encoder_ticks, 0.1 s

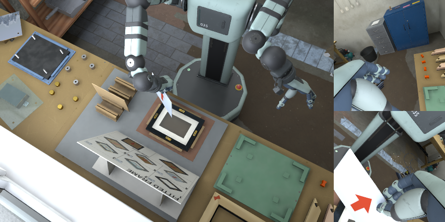R joints 134 5 20 80 -23 -79 -118, 467 -81 190, 9 0 -100, -89 45 -8, 0, tips 12 33 105, 19 46 105, 5 42 106, -8 35 49. L joints 168 4 8 98 77 -39 64, 439 387 383, 38 18 -91, 43 -90 0, 81, tips 13 10 103, 18 -89 104, 3 -89 105, -11 -90 102. Torso joints 680. Base. Camera 934 213 1265, -33 -21 -92, -41 91 -6
3570,2105,2277,2962,1783,1148,709,0,12,33,105,19,46,105,5,42,106,-8,35,49,3965,2090,2144,3165,2920,1602,2771,81,13,10,103,18,-89,104,3,-89,105,-11,-90,102,680,0,0,2048

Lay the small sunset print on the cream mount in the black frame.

3614,2208,2317,3080,1895,1329,849,0,12,39,103,19,43,104,5,38,103,-8,35,49,3965,2089,2144,3166,2920,1602,2771,81,13,10,103,18,-89,104,3,-89,105,-11,-90,102,681,0,0,2048
